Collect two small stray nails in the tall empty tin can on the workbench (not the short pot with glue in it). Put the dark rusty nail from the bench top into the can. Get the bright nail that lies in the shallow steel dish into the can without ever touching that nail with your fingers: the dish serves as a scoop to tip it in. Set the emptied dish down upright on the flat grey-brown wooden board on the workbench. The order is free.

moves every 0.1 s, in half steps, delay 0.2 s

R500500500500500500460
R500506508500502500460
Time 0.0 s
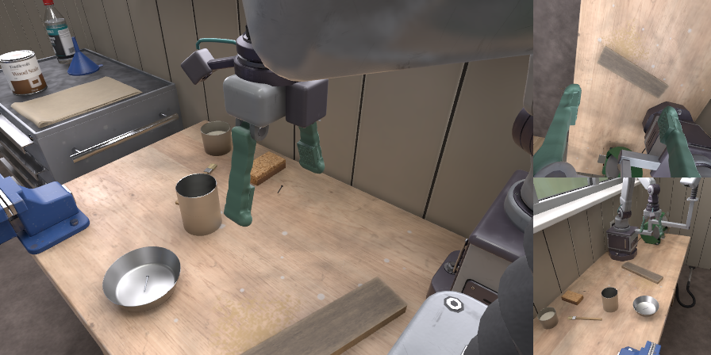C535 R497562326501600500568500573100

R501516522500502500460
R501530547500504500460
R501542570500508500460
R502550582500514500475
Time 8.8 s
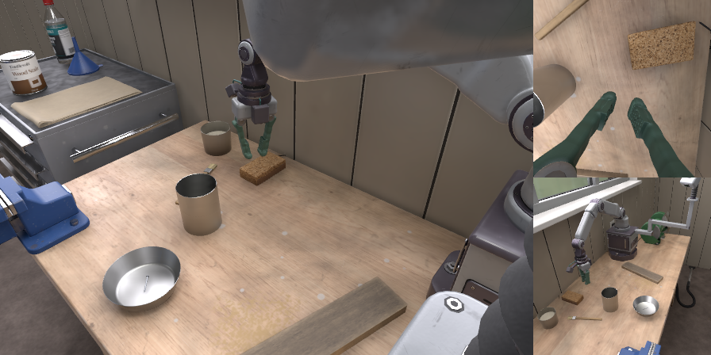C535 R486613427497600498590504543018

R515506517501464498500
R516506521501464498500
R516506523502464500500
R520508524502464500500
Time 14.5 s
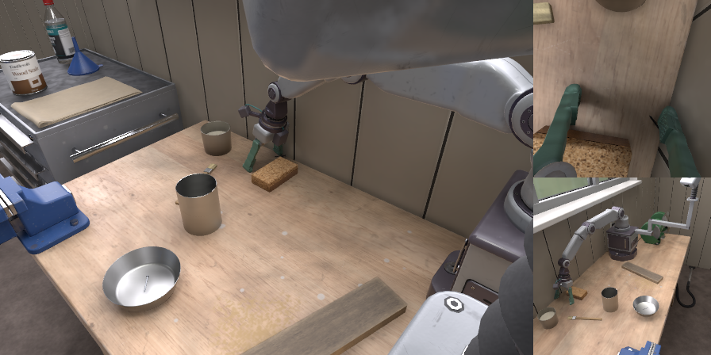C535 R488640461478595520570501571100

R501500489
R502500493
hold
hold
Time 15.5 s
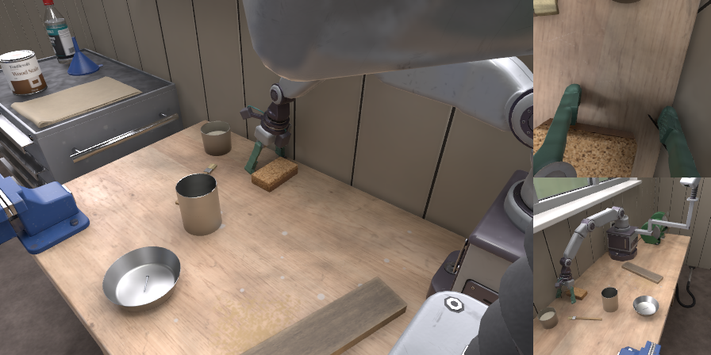C535 R489640459478596520570501571099

R503502487
R499502486
R494502485
R488502484
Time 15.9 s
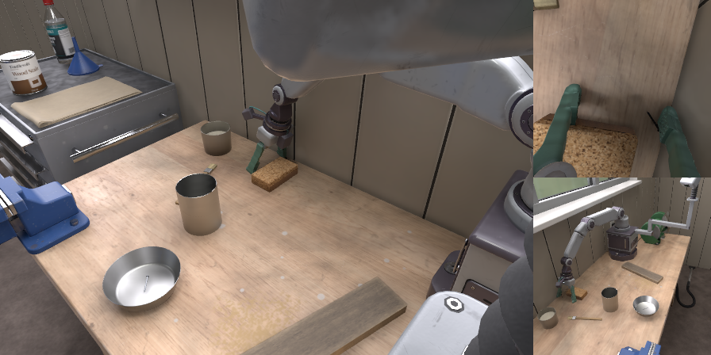C535 R490640457478595520570501571100

R484502485
R483502490
R484502492
R488502495
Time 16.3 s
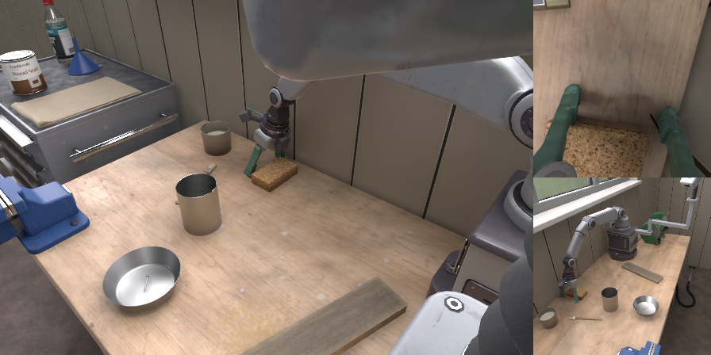C535 R488640454479596520570501571100

hold
hold
R503494505
R509488510498502500500
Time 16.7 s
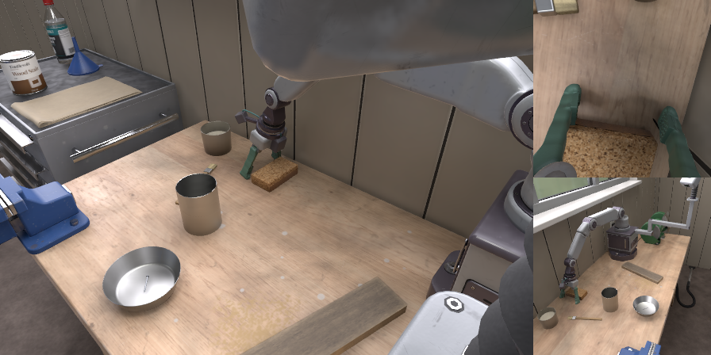C535 R487640454479596520571501571100

R514488513498506500500
R515490511498508499500
R516494506498510499500
R513498503498510499500
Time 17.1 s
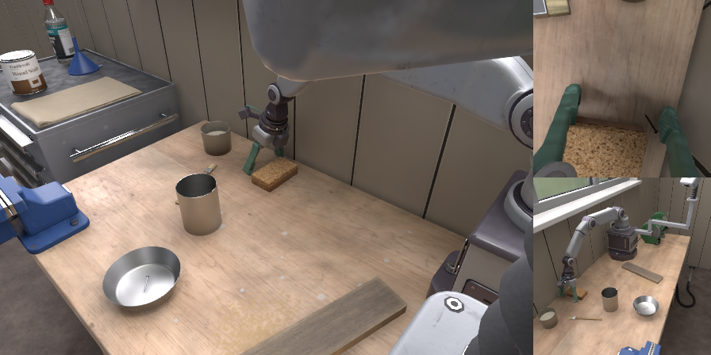C535 R489638456480596520573501568100

R511500501498510499500
R509502502497510497500
R508504500497510497500
R507506496497508497500
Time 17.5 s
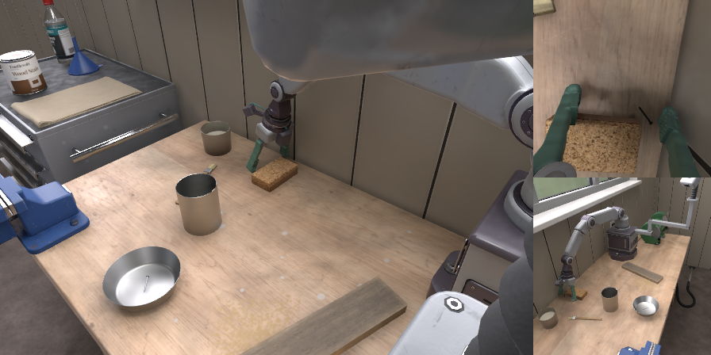C535 R492638456483597519578501562100

R505510497498506499500
R504514499498506499500
R502510500
R502504500500500500500
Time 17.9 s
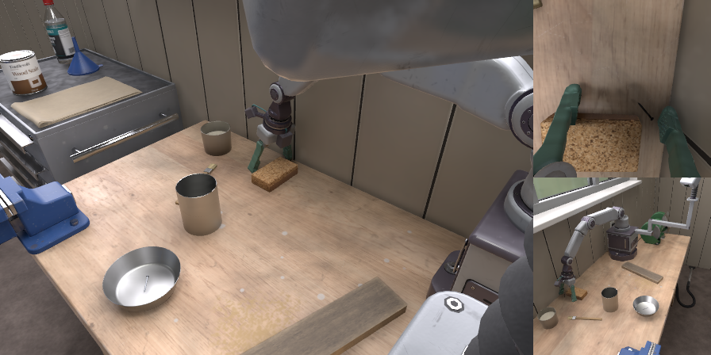C535 R493640456485597518581501558100

hold
hold
R496502499500502500500
R490502500498504500500
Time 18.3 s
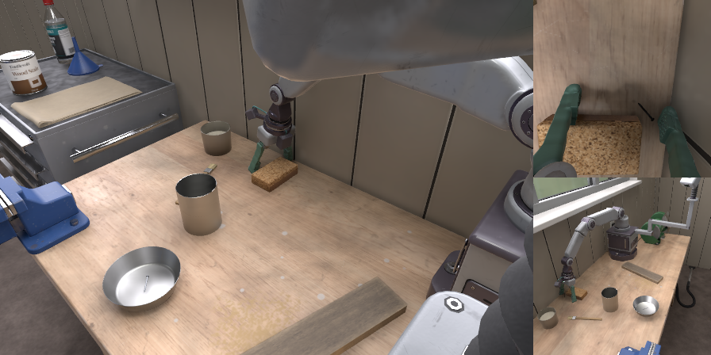C535 R493640456486597518582501558100

R485502500498506500500
R485500500500506500500
R486500501500506500500
R490500502499506502500
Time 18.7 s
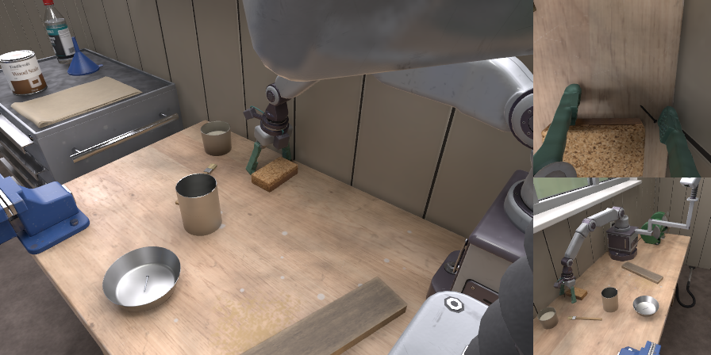C535 R492640456487597518584501555100

R490500502499506502500
R490500502500506500500
R488502503502506500500
R488502503500506502500
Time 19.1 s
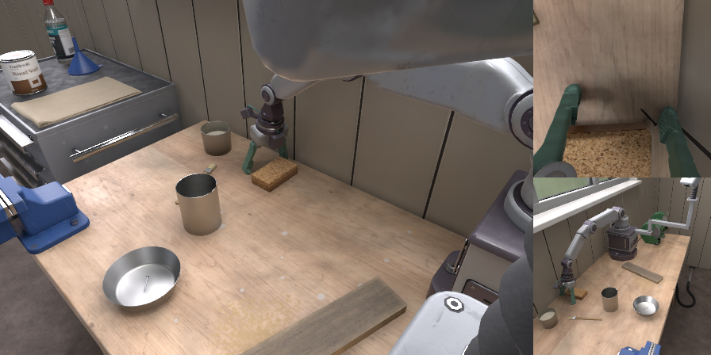C535 R489640456488598519587501550100

R486500501501506504500
R485500500502506501500
R484500500502504501500
R486500501503504503500
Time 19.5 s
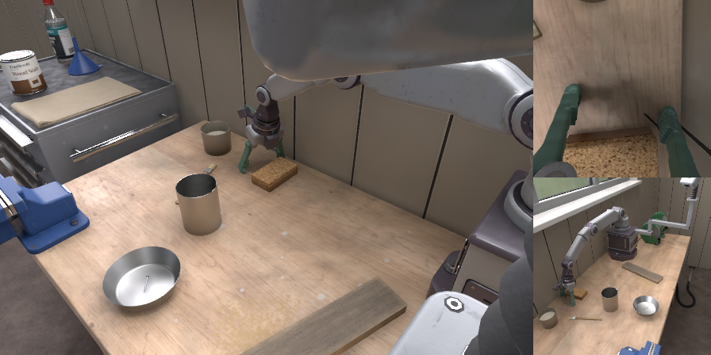C535 R487640457488597520589501546100

R492500502
hold
hold
hold
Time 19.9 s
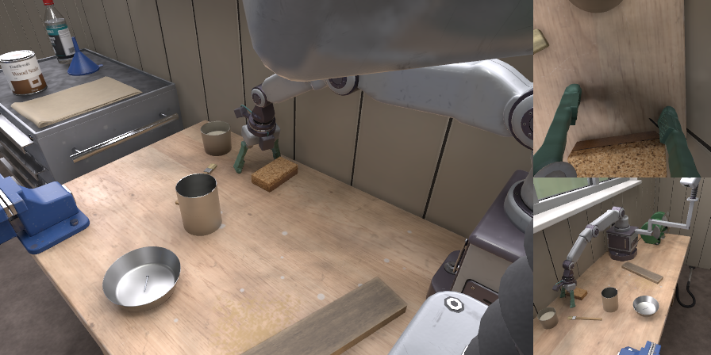C535 R484640457488597522590501544100

R495490497500496500500
R486482493500492500500
R468480473500490500500
R453486452500488500500
R458494440500490500500
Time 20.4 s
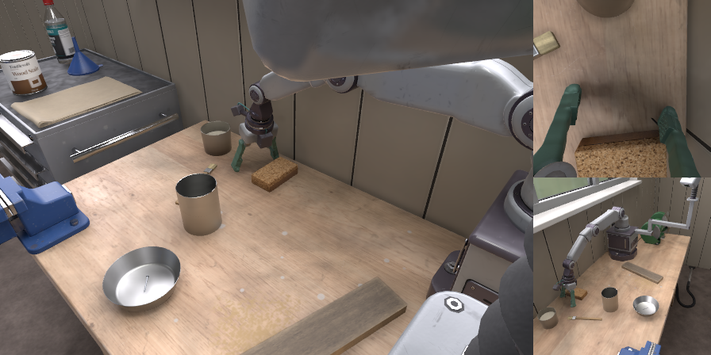C535 R481637454487597521588501548100

R474500438498492500500
R500500451
R522500464
R529500468
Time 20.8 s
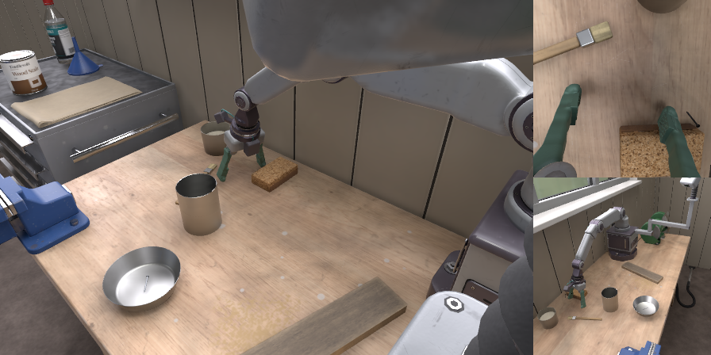C535 R475637442486597520585501553100

R531500476
R524500504500500498500
R517500537
R528502555
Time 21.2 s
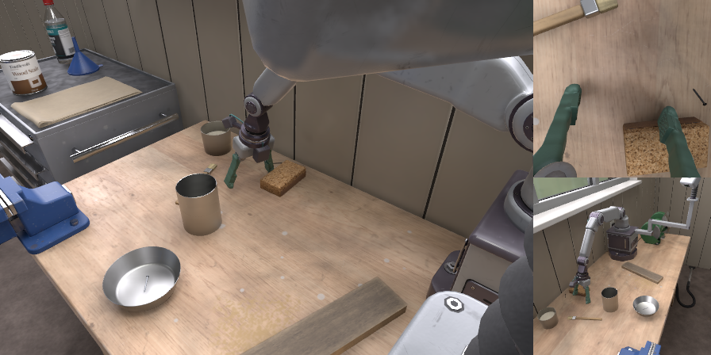C535 R481636438486597520585501553100

R543502564
R542506553
R534510539
R520516522
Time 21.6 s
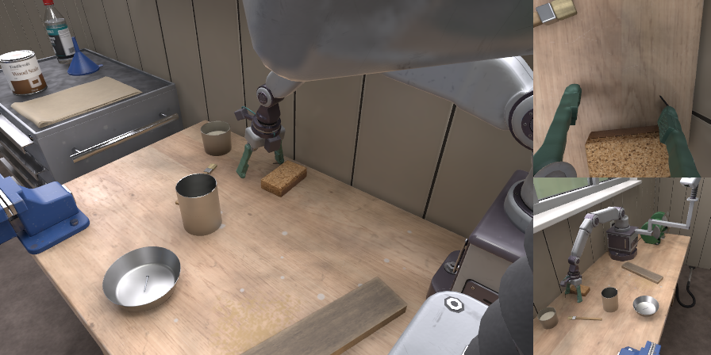C535 R489637450486597519585501553100

R508520508
R503512503
hold
R500502500
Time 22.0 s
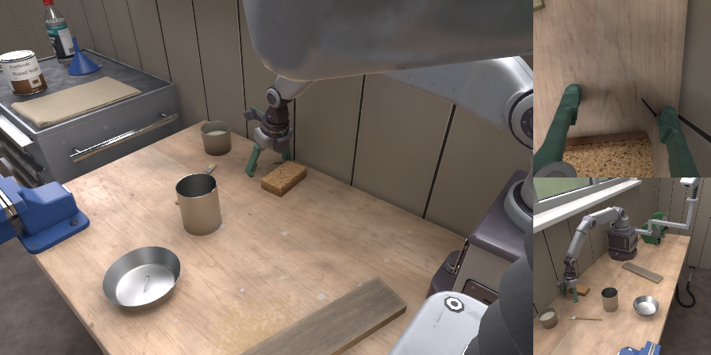C535 R492640453486597520584501553100

hold
R500502500500500500460
R500500500500500500460
R500500498498500500460
R497500497499500502460
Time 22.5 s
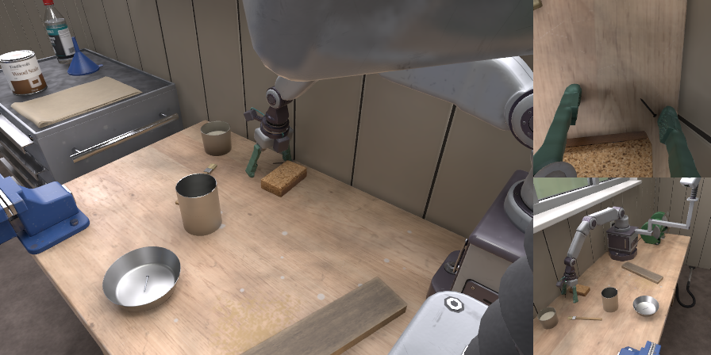C535 R492640453487597520585500553089

R497504497499500502460
R495506497499500502467
hold
hold
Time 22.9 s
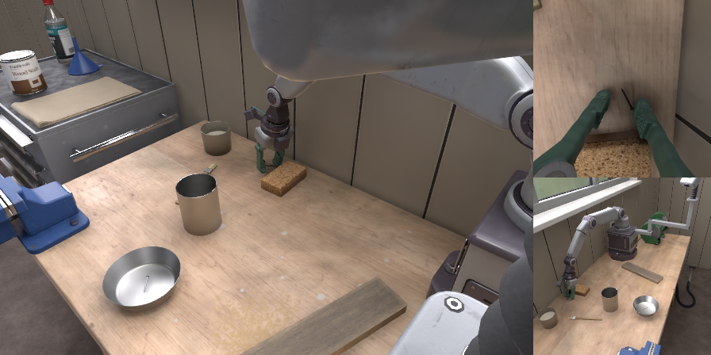C535 R492640453486597520585501553018

R497502497500494500500
R494502493500490500500
R493502489498484499500
R491502488498478499500
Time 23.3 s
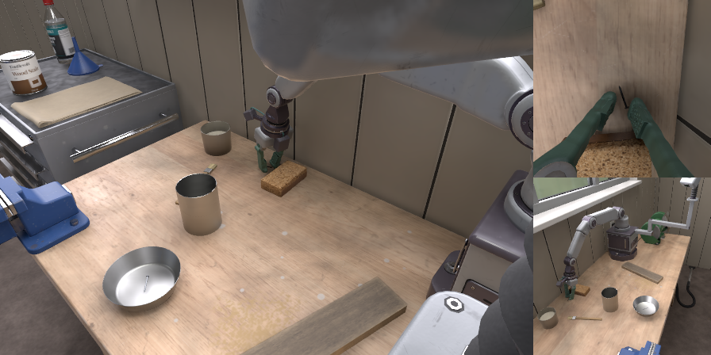C535 R492640453486597519583501556018

R491502488500478498500
R491502488500478498500
R492502485498476499500
R492502485498476499500
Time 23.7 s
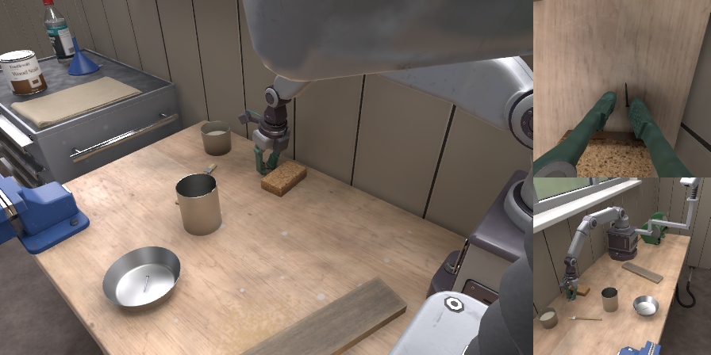C535 R490640450485598516572500569017

R492502485497478497500
R493502487497480497500
R499502494498484499500
R502500501500490500500
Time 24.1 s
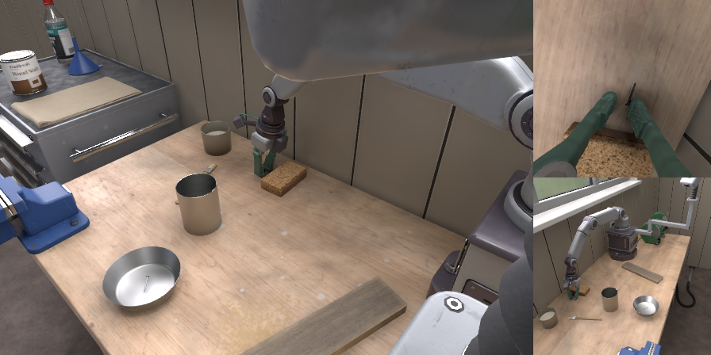C535 R488640448484598511559500580017

R505500505500496500500
hold
hold
hold
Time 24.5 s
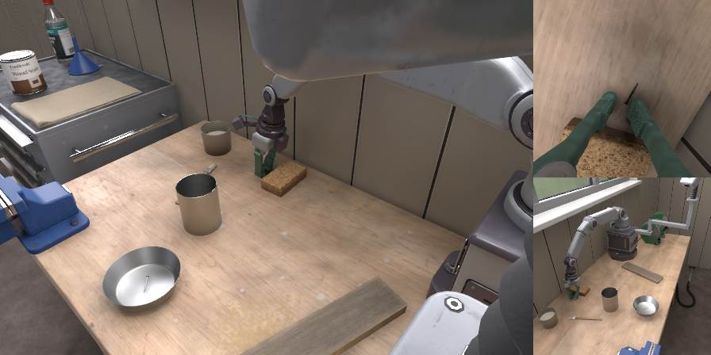C535 R489640448484598510555501583017

R496496509500516502500
R492494518500528502500
R493500514500520500500
R499508502500508500500
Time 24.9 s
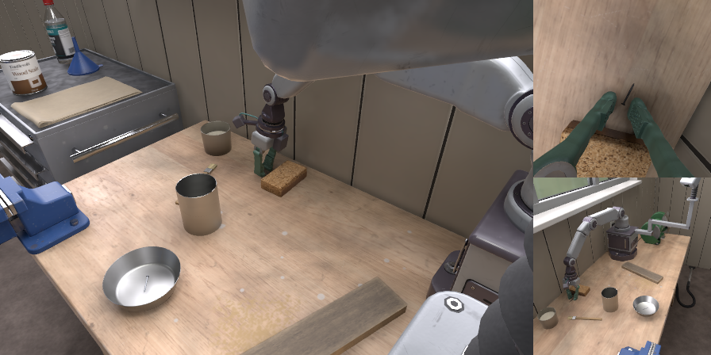C535 R488639450484598512564501577017

hold
R500504500
hold
hold
R500504498500500500489
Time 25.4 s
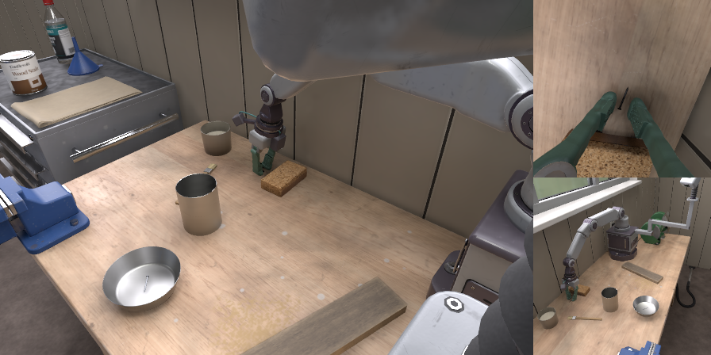C535 R488640450485598513567501574017

hold
R500504498
hold
hold
hold
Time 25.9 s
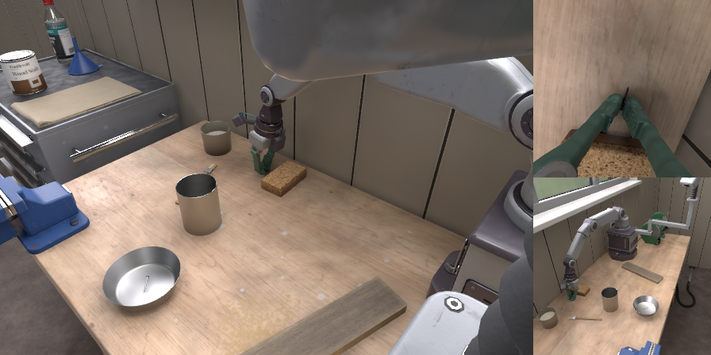C535 R488640450485598513567501574004

R500490500
R500476500
R498462499
R494452493
R485438481
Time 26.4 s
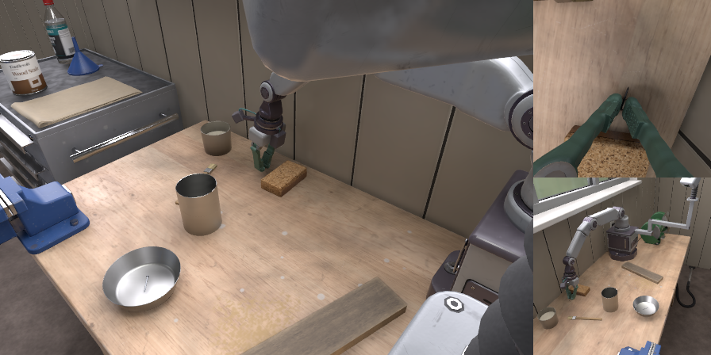C535 R488636450485598513567501574004

R475430465498500499500
R465432449495500497500
R455438437493500498500
R453448427491500498500
